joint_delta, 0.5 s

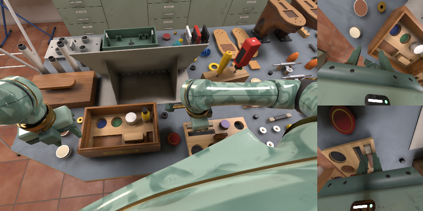R joints 31 53 -60 133 95 -133 46, 271 -253 40, -7 -19 -98, 94 -33 0, 15. L joints 78 43 -89 122 107 -107 114, 373 158 122, -2 1 -100, 2 -100 -1, 51. Torso joints 350. Base. Head -25 60. Camera 122 -28 570, 46 -21 -86, -42 -91 0

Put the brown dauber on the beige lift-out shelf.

R501499500499501500500514 B500500500
